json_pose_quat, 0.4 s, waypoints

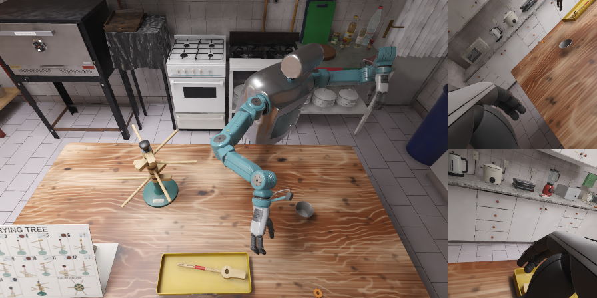R 610 -642 166, 44 7 -89, 27 -96 6, 53, tips 15 13 125, 22 81 126, 4 81 126. L 475 202 309, 0 0 -100, -75 66 0, 70, tips 16 -4 124, 21 -89 125, 4 -89 125. Base. Camera 764 -961 979, -53 43 -73, 62 78 0
{"right": {"position": [0.610, -0.642, 0.166], "rotation": [0.002, -0.963, -0.138, -0.230], "gripper": 0.053, "thumb": [0.015, 0.013, 0.125], "index": [0.022, 0.081, 0.126], "middle": [0.004, 0.081, 0.126]}, "left": {"position": [0.475, 0.202, 0.309], "rotation": [0.001, -0.410, 0.912, -0.001], "gripper": 0.070, "thumb": [0.016, -0.004, 0.124], "index": [0.021, -0.089, 0.125], "middle": [0.004, -0.089, 0.125]}, "base": [0.000, 0.000, 0.000]}

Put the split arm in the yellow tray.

{"done": true}
